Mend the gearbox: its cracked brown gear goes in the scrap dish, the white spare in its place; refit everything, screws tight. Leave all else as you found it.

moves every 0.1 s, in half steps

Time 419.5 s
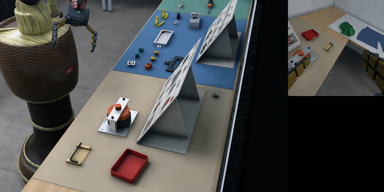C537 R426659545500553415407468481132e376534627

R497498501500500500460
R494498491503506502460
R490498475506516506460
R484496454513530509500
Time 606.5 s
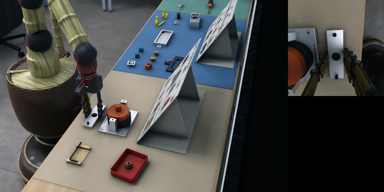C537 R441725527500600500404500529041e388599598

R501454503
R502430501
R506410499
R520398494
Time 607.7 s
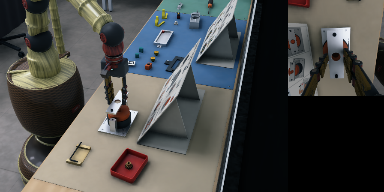C537 R467702519500600500404500529041e399601593

hold
hold
hold
R498500499
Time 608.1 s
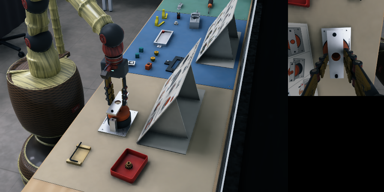C537 R467702519500600500404500529041e399601593

R498502499
R498504499
R499506502
R499510502
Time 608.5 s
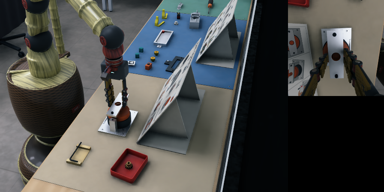C537 R467704518500600500404500529041e399602593

R499514502
R497520501
R497522501
R497518501
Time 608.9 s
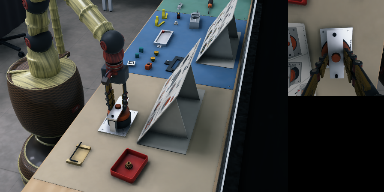C537 R467709519500600500404500529041e400603592

R499512502
hold
R499500502
hold
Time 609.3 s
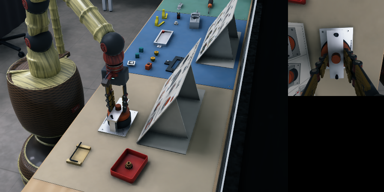C537 R467710519500600500404500529041e400603591

hold
R497500501500500500515
hold
hold
hold
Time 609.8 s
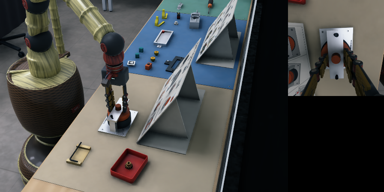C537 R467711518500600500404500529045e400603591

R499498502
hold
hold
hold
R499490502
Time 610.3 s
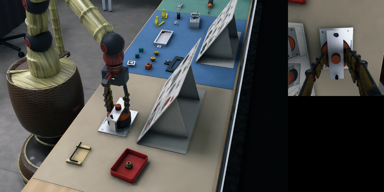C537 R467710519500600500404500529057e400603591

R499478502
R499468502
R499464502
R498466506500494500464
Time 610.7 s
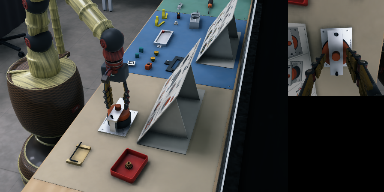C537 R467706519500600500404500529057e399602592

R503466514500480500500
R508474532500454500500
R514486552500422500500
R516496560500408500500
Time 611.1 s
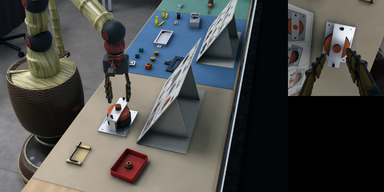C537 R469701524500600500400500498054e398600596

R516498556500412500500
R512504541500428500500
R507508526501448498500
R501508513503468499500
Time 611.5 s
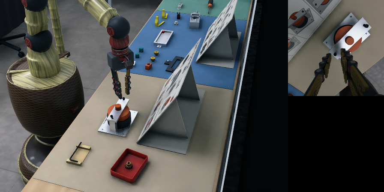C537 R472702533500600499415500448022e398599600

hold
R499498502
hold
hold
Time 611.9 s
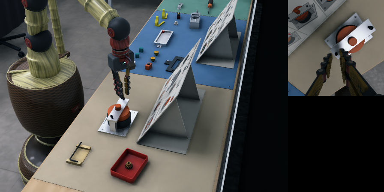C537 R472703534500600500418500443021e398599600

R497510501
R497524501
R497528501
R500520500498498499487
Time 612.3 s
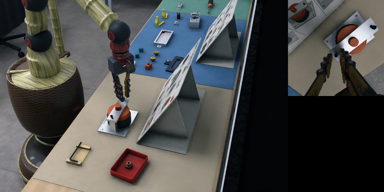C537 R472706534500600500418500443021e399600599

R499510502
hold
hold
hold
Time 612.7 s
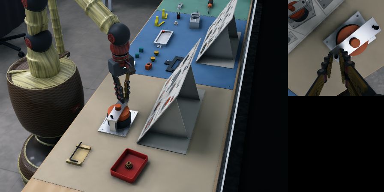C537 R472709534500600500418500442014e399600600

hold
hold
hold
R497496501500510500500
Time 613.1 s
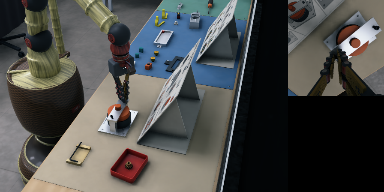C537 R472709534501600500418500442007e399600600

R498496499500550500500
R498496499500596500500
R497496498500620500500
R497496498499626502500
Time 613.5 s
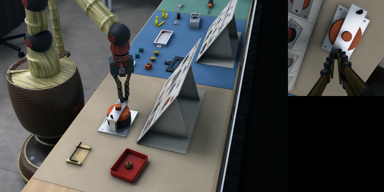C537 R472709534501600500400501494007e399600599

R497496498501626503500
R496496500500626500500
R496496500500626500500
R496496500499626502500
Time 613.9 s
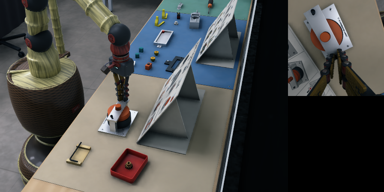C537 R472709533500600499425501567007e399600599

R496496500501626503500
R496496500500626500500
R496496500500628500500
R496496500500626500500
